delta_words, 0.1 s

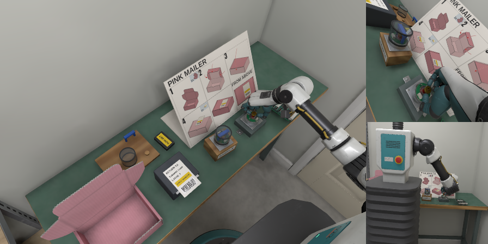R 296 851 582, 1 100 0, -93 1 37, 12, tips 17 28 107, 17 66 108, 6 43 74, -10 41 66, -21 40 59. Base. Camera 1738, 1 84 54, 100 -1 0

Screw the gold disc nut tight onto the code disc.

R left 1 up 1 tipnear 1 ccw 25 open 1t500499501i500500500m500500500r500500500l500500501 B500500500
